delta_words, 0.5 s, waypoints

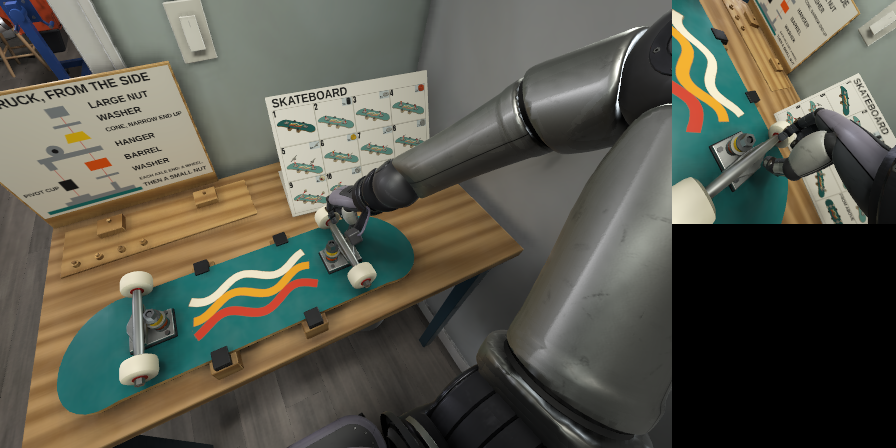R 10 479 371, 0 100 -1, -68 0 73, 18, tips 13 19 104, 13 61 105, 5 37 62, -8 33 55. Base. Head -25 52. Camera 637, 0 79 62, 100 0 0

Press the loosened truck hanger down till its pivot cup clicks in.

R right 17 down 8 away 18 cw 36 close 1t500500500i500500500m500500500r500500500
